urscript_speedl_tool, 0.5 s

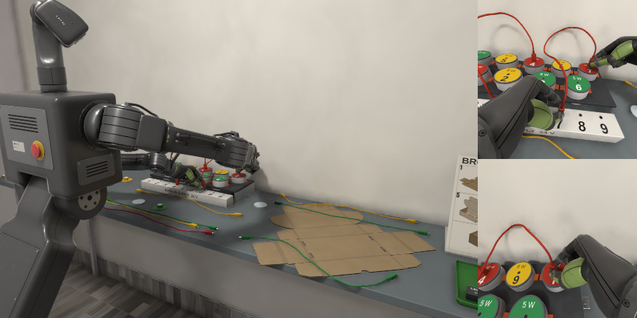R 4 438 1446, -47 71 52, 70 -5 71, 0, tips 16 37 124, 16 57 125, 7 45 63, -10 43 56, -22 42 51. L -150 481 1368, 68 73 -5, -15 7 -99, 0, tips 12 -37 123, 19 -56 125, 7 -45 63, -10 -43 56, -22 -42 51. Base. Camera 1339, 0 26 97, 100 0 0

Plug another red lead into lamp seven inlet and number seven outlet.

speedl(in_tool([-0.021, -0.010, 0.026, -0.01, 0.00, -0.24]), a=5) # right
rq_move(255) # right
set_thumb([0.000, 0.000, 0.000]) # right
set_index([0.000, 0.000, 0.000]) # right
set_middle([0.000, 0.000, -0.002]) # right
set_ring([0.000, 0.000, 0.000]) # right
set_little([0.000, 0.000, 0.000]) # right
speedl(in_tool([-0.026, 0.005, 0.022, -0.01, 0.01, 0.21]), a=5) # left
rq_move(254) # left
set_thumb([0.004, -0.002, -0.001]) # left
set_index([-0.002, -0.002, 0.002]) # left
set_middle([0.000, 0.000, 0.000]) # left
set_ring([0.000, 0.000, 0.000]) # left
set_little([0.000, 0.000, 0.000]) # left
set_base([0.000, 0.000, 0.000])
